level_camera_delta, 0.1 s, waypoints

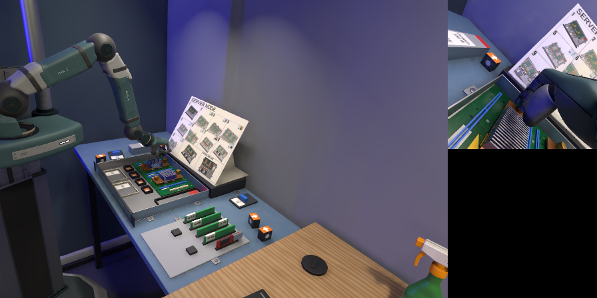R -234 653 1331, 19 97 18, 70 -26 66, 0, tips 21 44 80, 18 48 125, 6 44 75. Base. Camera 1548, 4 40 92, 100 -9 0

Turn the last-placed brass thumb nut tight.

R510504489500499500500t501501500i500500500m500500500 B500500500
